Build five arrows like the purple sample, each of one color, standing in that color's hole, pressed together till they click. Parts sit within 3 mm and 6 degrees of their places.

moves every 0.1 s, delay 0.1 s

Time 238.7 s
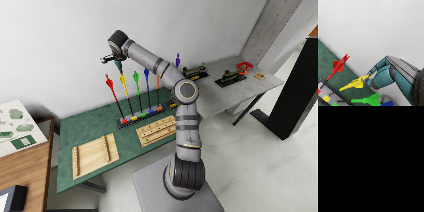C549 R452593392498600502457498590003t512528604i513550606m506537558e528575329

Rt500497500
Rm500500502
hold
Rm500500502
hold
Rm499500501
hold
hold
Rm500500501
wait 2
R500499500500502500500t500505500i501494500
R500499500500504500500
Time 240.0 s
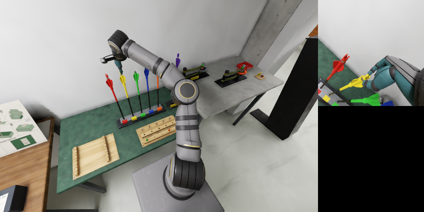C549 R452593392498600502457498590009t512523604i513555606m505536562e528575329

Rt500505500i501493500
R500500501500503500500t500505500i500493500
R501500501t500504500i500494500
Rt500501500
Rt501503499i501495498m500500499
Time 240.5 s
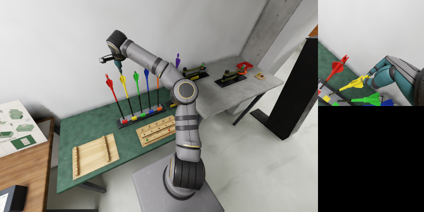C549 R451593392499600502461498592000t512529605i513548606m505536563e527575329

Ri501496498m500500498
Rt501503499
Ri500498499m500500498
R502501497
R504501494
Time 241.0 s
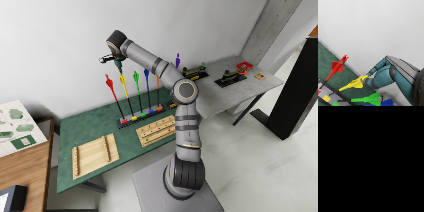C549 R452593392499600502461498592000t513529605i514546606m505537561e527575329

R504501494
R503500496
hold
hold
hold
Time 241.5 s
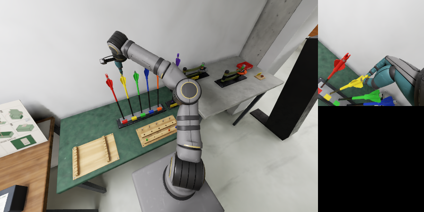C549 R453594390499600502461498592000t513529605i514546606m505537560e529574328

R500499500t500501500i500499500
Rt500501500i500499500
Rt500499500i500501500
Rt500499500
Rt500499500
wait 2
R499499503
R498499506
R497500507
R498500507
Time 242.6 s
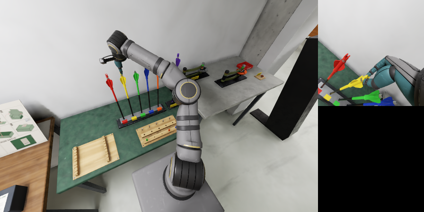C549 R452593391499600502461498592002t513527605i513547606m505537560e528574328

hold
hold
R501500500
R501500499
hold
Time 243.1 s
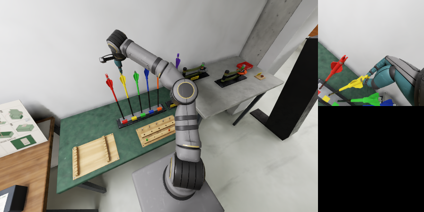C549 R452593392499600502461498592002t513527605i513547606m505537560e527575329

hold
hold
Rt500498500i499502500
Rt500495500i499507500m500500501
Rm500500502
Rt500498500
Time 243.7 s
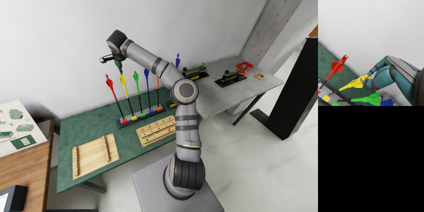C549 R452593392499600502461498592006t513525605i513551606m505537560e527574328

hold
Rm500500501
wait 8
R501494500
R502487497
R507478486e505493495
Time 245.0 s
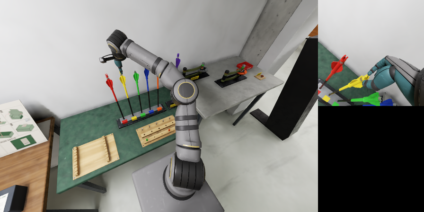C549 R452593392499600502461498592009t513524605i513554606m505537563e527574328

R513475472500499500500
R521480457
R526492447e547486483
R528512446e552493484
R527529451499499499500e551502487
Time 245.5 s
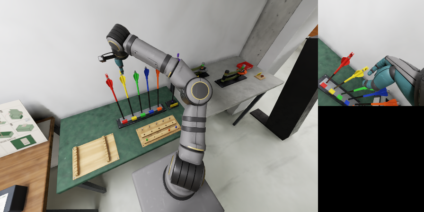C549 R458586378498600502461497592009t513524605i513554606m505537563e536570324

R521547465e543509492
R516558479e534514497
R510566490e525517501
R508568496499499500500e520518503
R506569497e515517504
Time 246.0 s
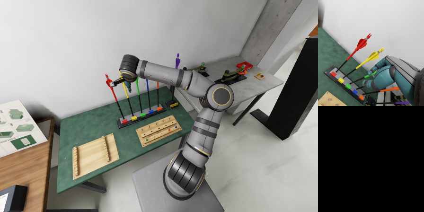C549 R465603367499600502460498592009t513524605i513554606m505537563e553573321

R506569497e512517505
R506569497e509517506
R506569497499499500500e507517507
R506568496e504517508
R506568496e502519510
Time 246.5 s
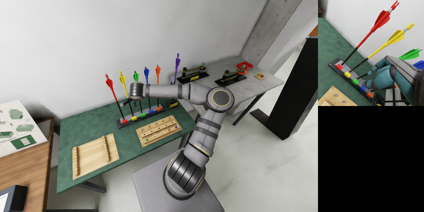C549 R468632366499600501459499591009t513524605i513554606m505537563e558580323

R506568494500499500500e500521511
R507568493e499524512
R508567490500499500500e501526511
R510566486e502528510
R514562478e505530507
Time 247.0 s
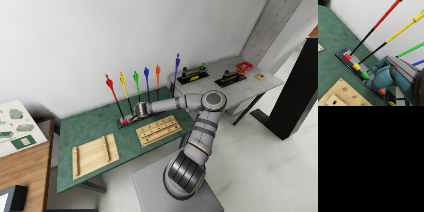C549 R471663363499600501458499591009t513524605i513554606m505537563e558589328

R518557471500499500500e510529503
R523548461e514526498
R525542455e518523495
R523543457499499499500e515527496
R518546465e508532499
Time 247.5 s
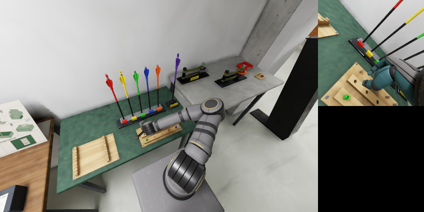C549 R479685349499600501457499590009t513524605i513554606m505537563e562600329

R511541479e503530501
R506531490e499522502
R502517497e499511502
Re499505501
hold
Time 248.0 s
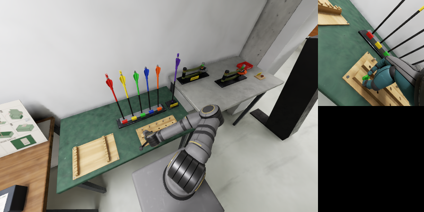C549 R483698341500600500456500590009t513524605i513554606m505537563e564610329

hold
hold
Rt500504500i500496500
Rt500506500i501493500
Rt500506500
Rt500506500i501493500
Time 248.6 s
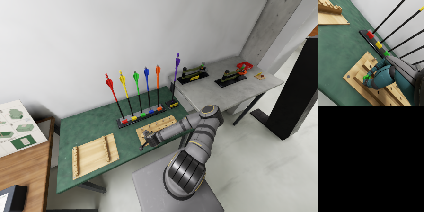C549 R483698341500600500456500590003t513527605i513550606m505537563e564611329

Rt500506499i501493499
Rt500502499i500496499
Rt501505498i501494497m500500499
Ri501494498m500500497
R500499500
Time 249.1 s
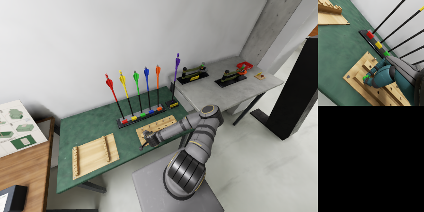C549 R483698342500600500456500590000t513530605i513547606m505537562e564611329

R500495500t500505499m500500497
R500489500
R500481500
R500472501
R498460508
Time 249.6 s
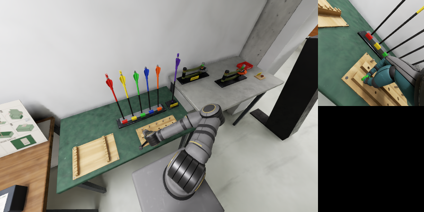C549 R483695341500600500456500590000t513530605i513547606m505537559e564609328

R495451517
R489452532
R485457543
R483459549
R484455547
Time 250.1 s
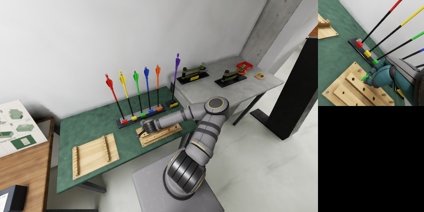C549 R480677352501600500456501590000t512530605i513547606m505537559e564596326

R488447539
R492441531e497473490
R497437523e502474486
R500435517e505477484
R502433513e506479483
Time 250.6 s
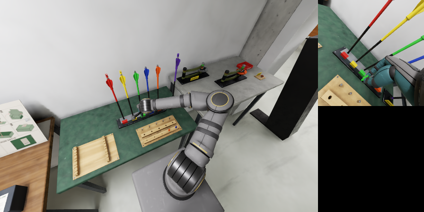C549 R476654366500600500456500590000t512530605i513547606m505537559e561584324

R503433510e505482484
R503432509e504485486
R504433509e502487489
R505433509e500489491
R506433509e498489493
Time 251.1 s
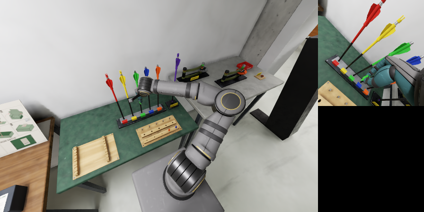C549 R477629370500600500456500590000t512530605i513547606m505537559e563577318

R506433508e495489495
R506433508e492489497
R505433510e488488499
R503436514e482487502
R496445526e471489510
